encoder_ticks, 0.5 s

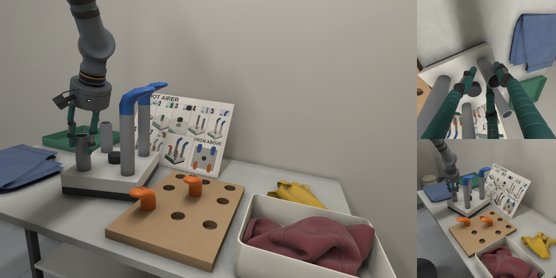R joints 69 -75 46 108 36 29 -79, 508 -25 158, 10 30 -95, -62 76 18, 49. Torso joints 900. Base. Camera -56 -584 430, 91 28 -30, 32 -94 8
2838,1198,2570,3277,2461,2374,1144,49,900,0,0,2048

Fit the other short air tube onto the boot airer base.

2842,1194,2572,3277,2469,2372,1141,65,900,0,0,2048
